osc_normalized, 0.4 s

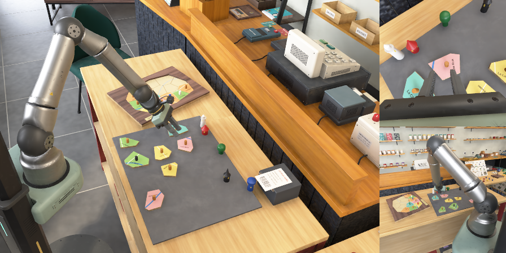R 495 -280 73, 19 -59 -78, -96 -29 -1, 30. Base. Camera -535 -923 1134, 66 37 -65, 50 -87 1

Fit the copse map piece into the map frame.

[-0.048, -0.021, -0.029, -0.009, 0.008, -0.028, 0.45, 0.000, 0.000, 0.000]
